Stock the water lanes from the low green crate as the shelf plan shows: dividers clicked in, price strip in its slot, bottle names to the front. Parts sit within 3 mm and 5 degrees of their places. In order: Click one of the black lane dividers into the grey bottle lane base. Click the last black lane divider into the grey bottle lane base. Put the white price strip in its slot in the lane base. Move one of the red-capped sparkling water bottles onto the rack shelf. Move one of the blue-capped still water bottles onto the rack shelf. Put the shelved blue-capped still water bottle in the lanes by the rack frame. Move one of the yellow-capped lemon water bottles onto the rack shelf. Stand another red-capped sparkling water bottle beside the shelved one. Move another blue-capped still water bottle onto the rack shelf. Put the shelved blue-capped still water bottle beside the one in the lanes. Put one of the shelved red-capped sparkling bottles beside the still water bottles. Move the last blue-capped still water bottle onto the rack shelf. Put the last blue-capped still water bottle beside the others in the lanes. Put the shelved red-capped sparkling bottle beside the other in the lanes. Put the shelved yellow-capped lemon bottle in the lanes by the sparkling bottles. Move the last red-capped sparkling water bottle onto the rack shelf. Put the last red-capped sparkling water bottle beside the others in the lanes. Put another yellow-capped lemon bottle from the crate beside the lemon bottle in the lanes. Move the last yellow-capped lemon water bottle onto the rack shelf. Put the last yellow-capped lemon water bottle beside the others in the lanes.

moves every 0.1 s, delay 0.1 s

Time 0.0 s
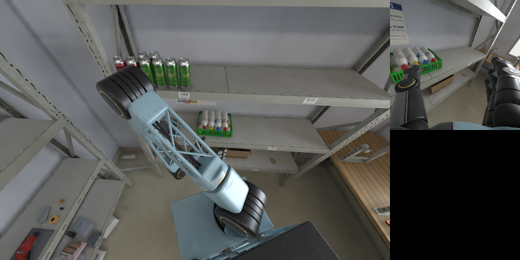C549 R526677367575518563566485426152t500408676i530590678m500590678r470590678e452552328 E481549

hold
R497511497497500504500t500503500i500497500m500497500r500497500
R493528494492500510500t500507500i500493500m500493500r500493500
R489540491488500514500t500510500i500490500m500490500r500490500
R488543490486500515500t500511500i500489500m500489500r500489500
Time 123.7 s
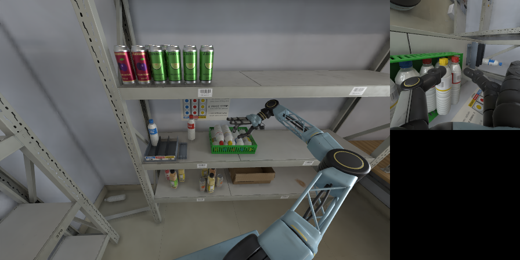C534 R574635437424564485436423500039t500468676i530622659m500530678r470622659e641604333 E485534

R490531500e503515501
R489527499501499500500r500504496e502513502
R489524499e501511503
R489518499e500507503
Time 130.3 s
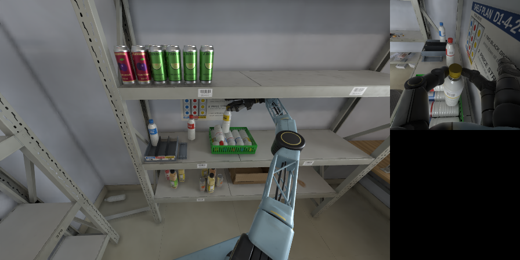C534 R565605483407537506506499600022t500476675i530603673m500522677r470603673e608604367 E485534

R501482498501507502500
R501480498501508502500
R505477498501509503500
R509478499500510503500
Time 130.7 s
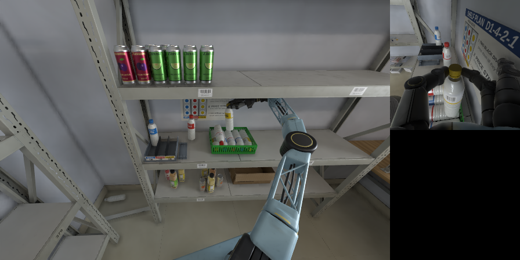C534 R565600482407535513513498599022t500476675i530602674m500522677r470603673e616601360 E485534

R514482499500511503500
R519485498501511503500
R528489499501511503500
R536491500501512502500e522500476
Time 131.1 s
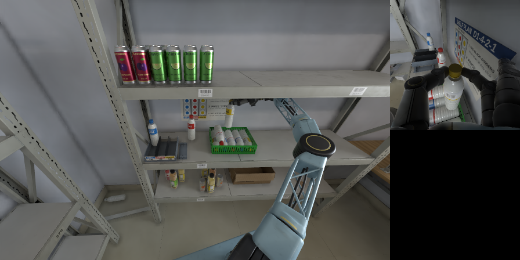C534 R570592482409531528529499596022t500476675i530604673m500522677r470603673e625597351 E485534

R542495501501513502500
R546497500501513502500
R551499501501513502500
R554499501502514502500
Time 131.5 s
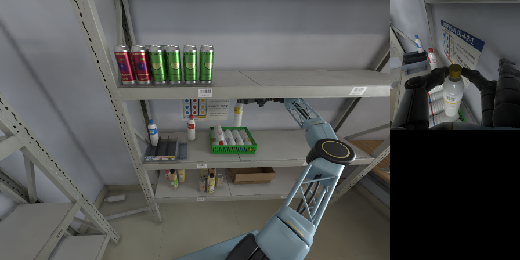C534 R584590483414528542543499590022t500476675i530605672m500522677r470603673e634597341 E485534

R556501501502514502500
R556503500502514502500e518507477
R554506501501514502500e516509479
R553509501501514502500
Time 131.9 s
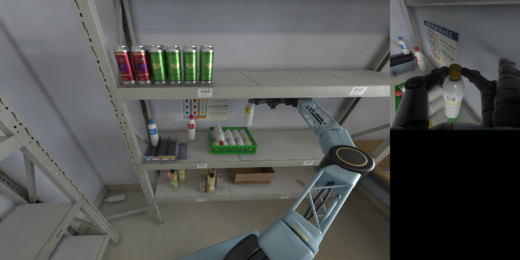C534 R609590484424524560561498579022t500476675i530605672m500522677r470603673e641598332 E485534

R550512501502514502500
R547516501502513502500
R543522501502512501500
R539525502501511501500
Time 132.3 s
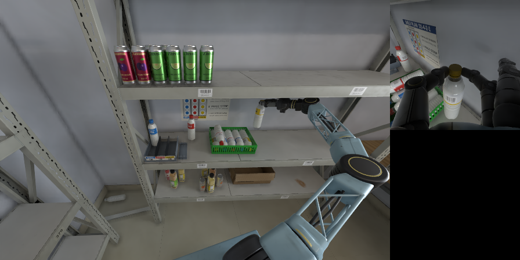C534 R631596485436520574575499566022t500476675i530605672m500522677r470603673e646602324 E485534

R533527501501509501500
R527527500501508501500e510522490
R520529500501506500500e508521491
R513527500501504500500
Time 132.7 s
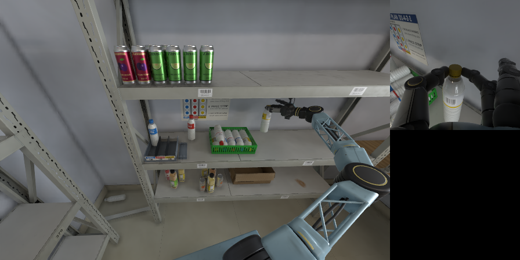C534 R644606486445518581582499557022t500476675i530605672m500522677r470603673e650610319 E485534

R508524500500503500500
R506520499
R503517499
R500515499
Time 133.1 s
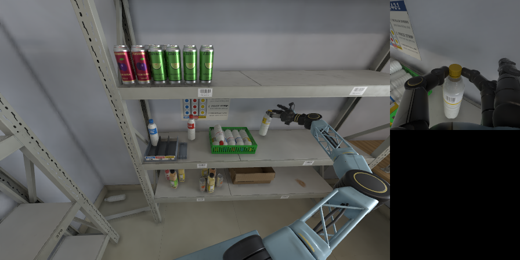C534 R650618486449517584586499552022t500476675i530605672m500522677r470603673e652616317 E485534

R499511500
R500506499
R499505500
R499506500t500522491m500466484r500504498
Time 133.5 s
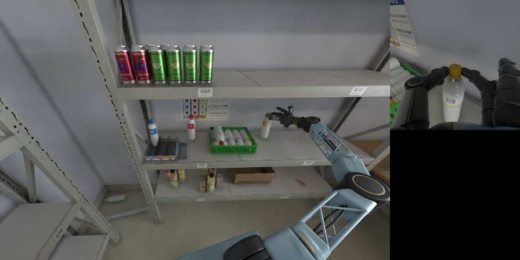C534 R651622486449517585586499551022t500476675i530605672m500522677r470603673e653619317 E485534

Rt500508497m500488496r500501499
R500506501t500499500m500500501r500501500
Rm500501500r500499501
Rt500499500r500496503
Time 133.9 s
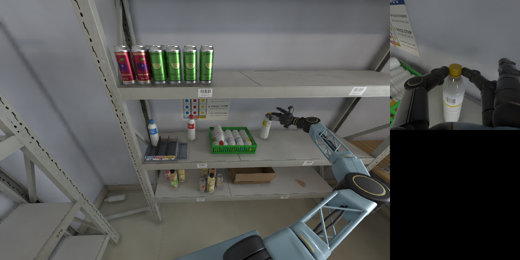C534 R651622486450517585586499551025t500476675i530605672m500523678r470604673e653619317 E485534

Rt500499500m500500499
Rt500497500i500502498m500502499r500502499
Rt500492500i500508494m500507499r500510494
Rt500490500i500511492m500508500r500512492
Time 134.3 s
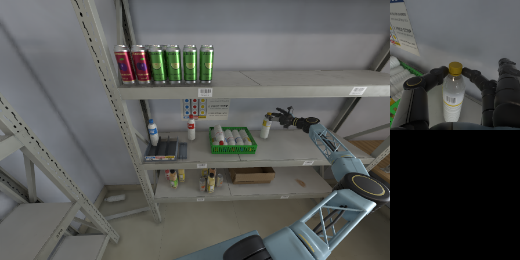C534 R651624486449517585586499551028t500474675i530605672m500525678r470600675e653619317 E485534

Rt500494501i500515489m500506501r500516489
Ri500513490r500510493
Rr500511491
Ri500505496r500508493
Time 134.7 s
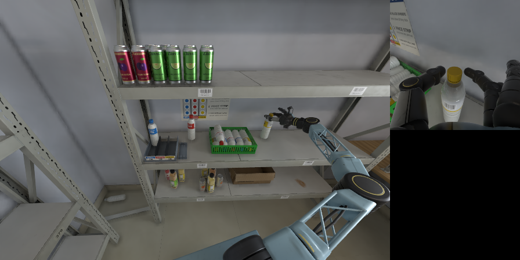C534 R651624486449518584586499551043t500466676i530619662m500532678r470616664e653619317 E485534

Ri500503498
Rr500504496
hold
Ri500501499
